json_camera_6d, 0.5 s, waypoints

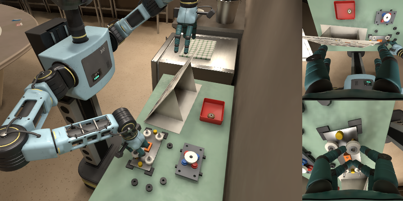R -54 201 785, 16 61 78, -85 -32 42, 28, tips 19 -21 131, 19 24 131, -19 7 126, -19 -6 126. L 135 -228 738, 5 74 67, -37 63 -68, 112, tips 19 66 131, 19 -66 131, -19 -66 131, -19 66 131. Base. Camera 729, -5 -74 -67
{"right": {"position": [-0.054, 0.201, 0.785], "rotation": [-0.501, 0.729, -0.467, -0.851, -0.315, 0.420], "gripper": 0.028, "thumb": [0.019, -0.021, 0.131], "index": [0.019, 0.024, 0.131], "middle": [-0.019, 0.007, 0.126], "ring": [-0.019, -0.006, 0.126]}, "left": {"position": [0.135, -0.228, 0.738], "rotation": [0.928, 0.216, -0.303, -0.369, 0.633, -0.680], "gripper": 0.112, "thumb": [0.019, 0.066, 0.131], "index": [0.019, -0.066, 0.131], "middle": [-0.019, -0.066, 0.131], "ring": [-0.019, 0.066, 0.131]}, "base": [0.000, 0.000, 0.000]}

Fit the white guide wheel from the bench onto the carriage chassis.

{"right": {"position": [-0.053, 0.211, 0.794], "rotation": [-0.501, 0.729, -0.467, -0.851, -0.315, 0.420], "gripper": 0.013, "thumb": [0.019, -0.007, 0.126], "index": [0.019, 0.000, 0.123], "middle": [-0.019, 0.002, 0.124], "ring": [-0.019, -0.001, 0.124]}, "left": {"position": [0.135, -0.228, 0.738], "rotation": [0.928, 0.216, -0.303, -0.369, 0.633, -0.680], "gripper": 0.112, "thumb": [0.019, 0.066, 0.131], "index": [0.019, -0.066, 0.131], "middle": [-0.019, -0.066, 0.131], "ring": [-0.019, 0.066, 0.131]}, "base": [0.000, 0.000, 0.000]}
